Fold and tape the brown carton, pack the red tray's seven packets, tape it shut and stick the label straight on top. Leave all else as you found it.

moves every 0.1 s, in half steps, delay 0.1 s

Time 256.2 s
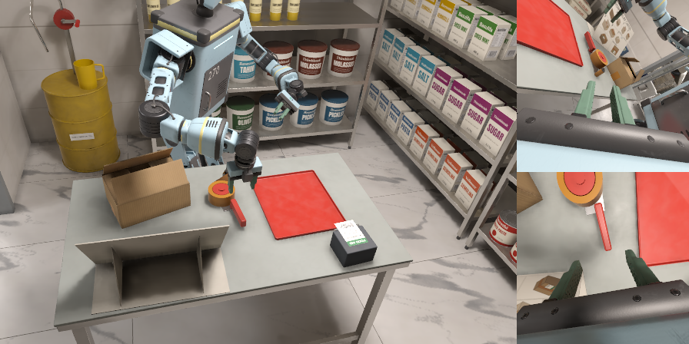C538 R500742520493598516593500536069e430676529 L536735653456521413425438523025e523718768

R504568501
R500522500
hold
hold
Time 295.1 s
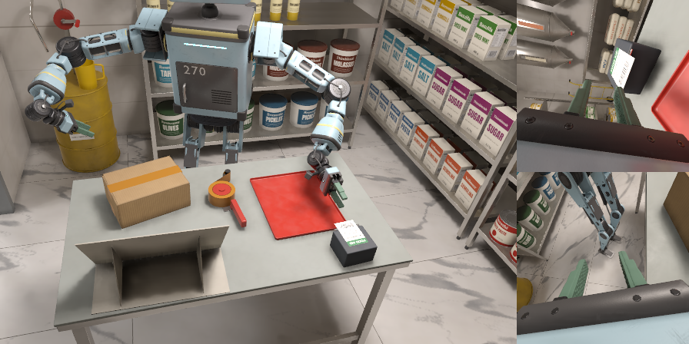C538 R341740607565564541554500416050e318674653 L592754522533518407494598517037e591695630

L505558452
L511532451
L513516452
L510504469
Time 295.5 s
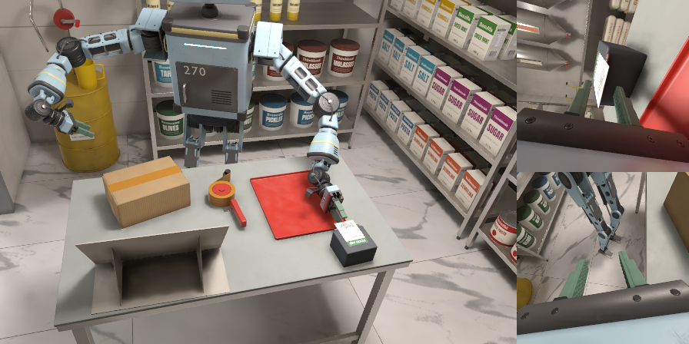C538 R341740606564564541554500416050e318674653 L595762511532517407495599516037e581704622

L502502490500500502463
hold
hold
hold
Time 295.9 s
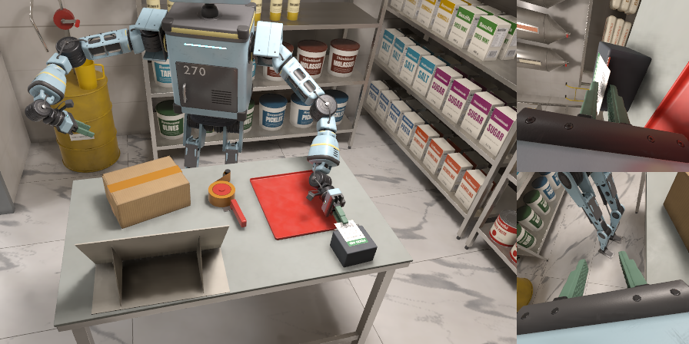C538 R341740606565564541554500416050e318674653 L595762510532517407494599516003e581705621

hold
hold
L500510500504500501500
hold
hold
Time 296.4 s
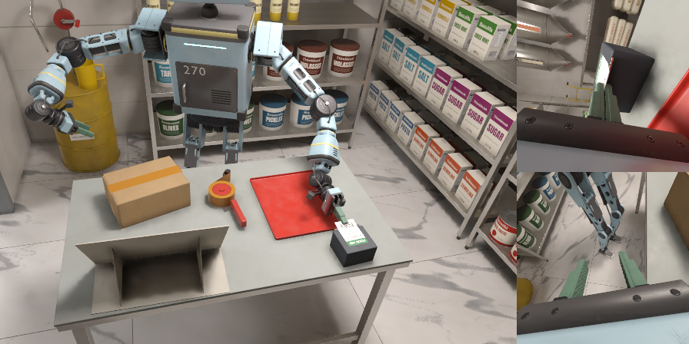C538 R341740607565564541554500416050e318674653 L595761510532516407494599515000e581704621

hold
L496506509
L494502519
L488492530
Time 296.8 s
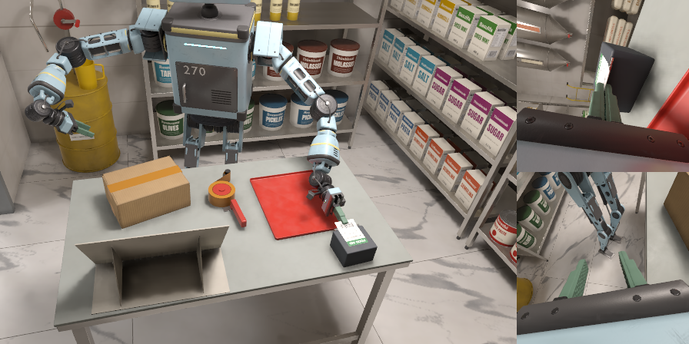C538 R341740606565564541554500416050e318674653 L595761510532516407494599515000e582704622

L484482540
L486470542
L491460529
L492450521e533456520
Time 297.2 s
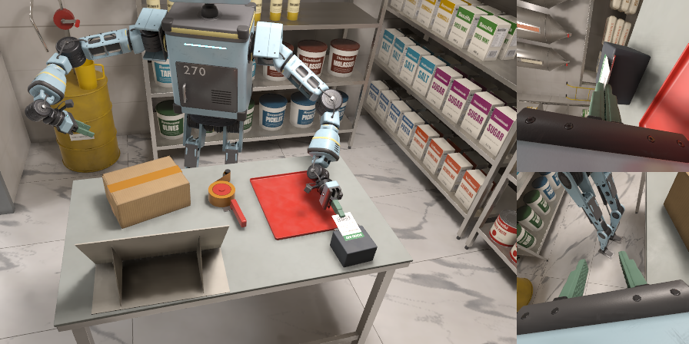C538 R341740607565564541554500416050e318674653 L592756518532517407494598516000e589698628

L495436515e533448518
L497422514
L496424511
L497450506
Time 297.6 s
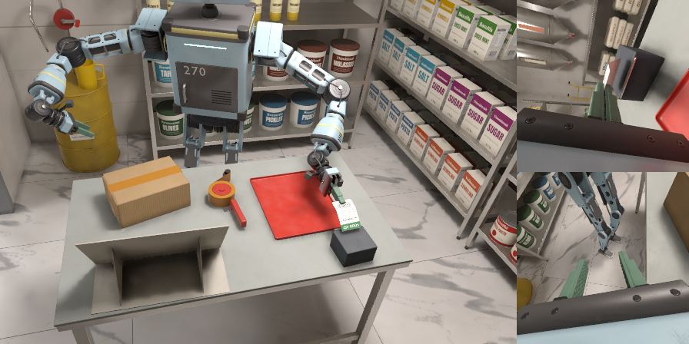C538 R341740606565564541554500416050e318674653 L591742521532518407494598517000e596687633

hold
L500500500
hold
R505498493500500502497 L490498500500502500500
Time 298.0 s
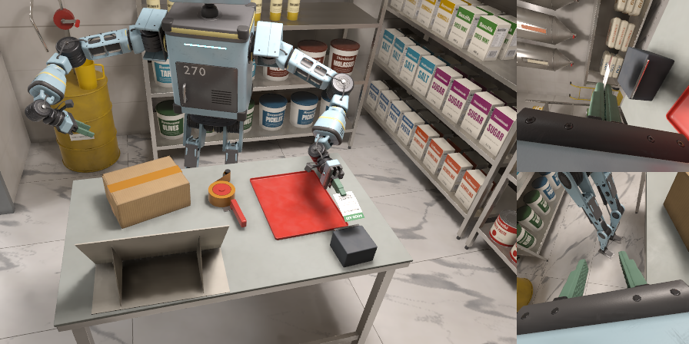C538 R341740606565564541554500416050e318674653 L591738522532518407494598517000e597686633

R532494459495500507497 L442500505502514500500
R563490422489500514500 L388498510502526498500
R579486405488500518500 L365498513502532498500
R579486403488502520497 L359498514504532501500
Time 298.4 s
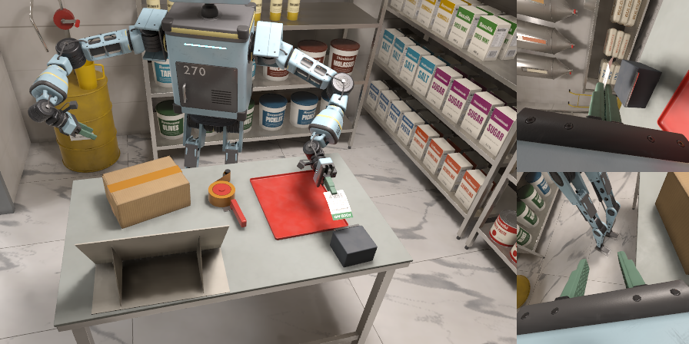C538 R350738595559571538554500416047e321674645 L575737524520518404497598518000e596687633

R579486403488502520500 L361498517504532501500e491508484
R579486403486502520500 L359496516504534499500
R577486405486502520500 L361496515504534499500
R577484403486502520496 L358498518504534501500
